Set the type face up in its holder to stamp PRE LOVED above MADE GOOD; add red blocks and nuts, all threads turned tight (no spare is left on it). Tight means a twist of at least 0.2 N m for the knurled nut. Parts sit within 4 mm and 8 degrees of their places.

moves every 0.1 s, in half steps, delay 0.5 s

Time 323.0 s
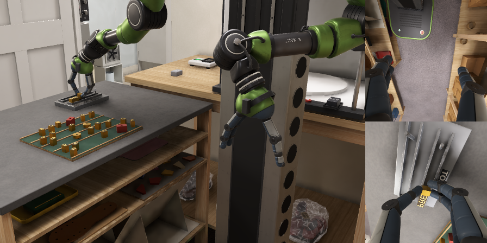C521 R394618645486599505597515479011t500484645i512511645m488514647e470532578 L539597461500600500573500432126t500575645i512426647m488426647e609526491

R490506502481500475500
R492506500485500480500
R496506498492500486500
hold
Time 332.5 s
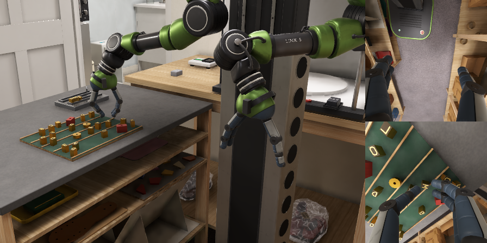C521 R433617580506600502597494524022t500480646i512519646m488519647e515530540 L539597461500600500573500432126t500575645i512426647m488426647e609526491

hold
hold
hold
hold
R500500502
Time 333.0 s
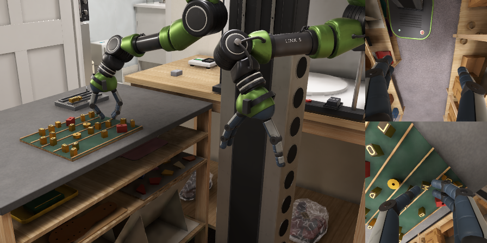C521 R433618581506600502597494524022t500480646i512519646m488519647e514530540 L539597461500600500573500432126t500575645i512426647m488426647e609526491

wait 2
R500506502
R500510502
R500518502
R500524502t500504500i500496500m500495500
R500524502t500505500i500495500
R500520502t500505500m500494500
Rt500501500i500499500m500499500
R500506500t500503498i500498499m500497498
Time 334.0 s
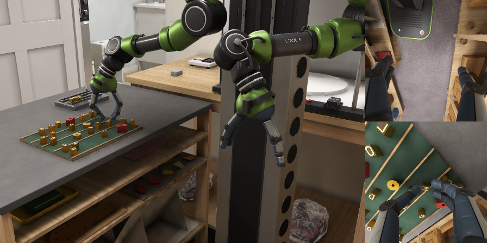C521 R433619581506600502597494524022t500480646i512519646m488519647e514530540 L539597461500600500573500432126t500575645i512426647m488426647e609526491

Rt500504498m500496498
Ri500497499m500495498
hold
hold
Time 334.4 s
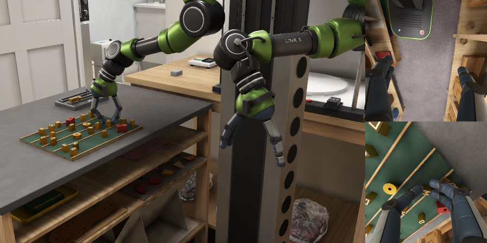C521 R433623581506600502597494524014t500484646i512515646m488515647e512531541 L539597461500600500573500432126t500575645i512426647m488426647e609526491

R500488500
R500476500
R500458502500502500500
R498446504
R488440516500504500500
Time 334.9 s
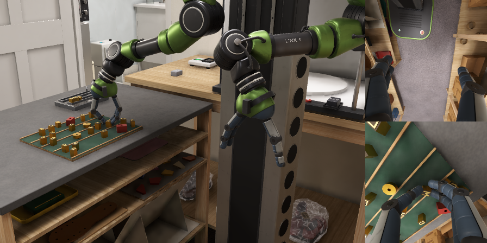C521 R433623581506600502597494524011t500485645i512512645m488515646e512531541 L539597461500600500573500432126t500575645i512426647m488426647e609526491

R475440531500506502500
R453454555500512506500
R434472578500516508500
R411488604502522512500
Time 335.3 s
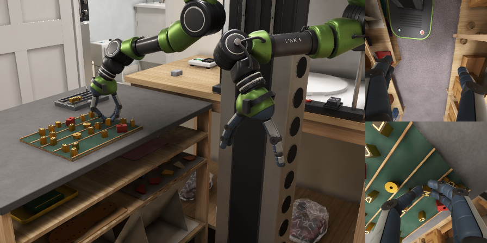C521 R433619581506600502597494524011t500485645i512512645m488515646e514530540 L539597461500600500573500432126t500575645i512426647m488426647e609526491

R397496621504526512500
R388498631504528514500
R386498635506530514500
R384498637506530516500
